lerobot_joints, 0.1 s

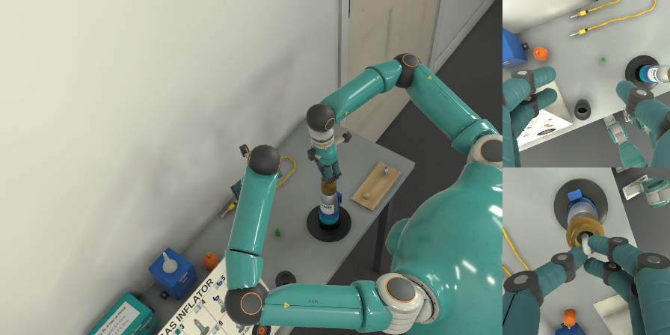R joints 112 48 -69 102 -74 96 103, 429 -49 257, -7 0 -100, -92 39 6, 0, tips 0 -8 145, 12 10 147, -12 5 145. L joints 111 71 -53 107 -82 95 -50, 499 163 393, 35 -17 -92, -43 -90 0, 56, tips 0 37 146, 12 -36 146, -12 -36 147. Torso joints 439. Base. Camera -132 773 1637, 44 -42 -80, -78 -61 -11
{"right_j1.pos": 112.0, "right_j2.pos": 48.1, "right_j3.pos": -69.1, "right_j4.pos": 102.3, "right_j5.pos": -74.0, "right_j6.pos": 96.3, "right_j7.pos": 103.0, "right_grip.pos": 0, "right_thumb_x.pos": 0.0, "right_thumb_y.pos": -7.5, "right_thumb_z.pos": 145.4, "right_index_x.pos": 11.5, "right_index_y.pos": 9.6, "right_index_z.pos": 147.2, "right_middle_x.pos": -11.5, "right_middle_y.pos": 4.7, "right_middle_z.pos": 144.9, "left_j1.pos": 111.1, "left_j2.pos": 71.3, "left_j3.pos": -52.7, "left_j4.pos": 107.2, "left_j5.pos": -81.5, "left_j6.pos": 94.7, "left_j7.pos": -50.4, "left_grip.pos": 44, "left_thumb_x.pos": 0.0, "left_thumb_y.pos": 37.3, "left_thumb_z.pos": 145.7, "left_index_x.pos": 11.5, "left_index_y.pos": -35.8, "left_index_z.pos": 146.4, "left_middle_x.pos": -11.5, "left_middle_y.pos": -35.8, "left_middle_z.pos": 146.5, "t1.pos": 439.5, "forward.pos": 0.0, "left.pos": 0.0, "turn_left.pos": 0.0}

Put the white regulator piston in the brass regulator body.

{"right_j1.pos": 111.5, "right_j2.pos": 48.0, "right_j3.pos": -69.3, "right_j4.pos": 102.6, "right_j5.pos": -74.5, "right_j6.pos": 95.9, "right_j7.pos": 103.1, "right_grip.pos": 0, "right_thumb_x.pos": 0.0, "right_thumb_y.pos": -3.3, "right_thumb_z.pos": 143.8, "right_index_x.pos": 11.5, "right_index_y.pos": 3.0, "right_index_z.pos": 145.1, "right_middle_x.pos": -11.5, "right_middle_y.pos": 4.2, "right_middle_z.pos": 144.7, "left_j1.pos": 111.1, "left_j2.pos": 71.3, "left_j3.pos": -52.7, "left_j4.pos": 107.2, "left_j5.pos": -81.5, "left_j6.pos": 94.7, "left_j7.pos": -50.4, "left_grip.pos": 45, "left_thumb_x.pos": 0.0, "left_thumb_y.pos": 37.5, "left_thumb_z.pos": 145.7, "left_index_x.pos": 11.5, "left_index_y.pos": -36.5, "left_index_z.pos": 146.4, "left_middle_x.pos": -11.5, "left_middle_y.pos": -36.8, "left_middle_z.pos": 146.6, "t1.pos": 439.5, "forward.pos": 0.0, "left.pos": 0.0, "turn_left.pos": 0.0}
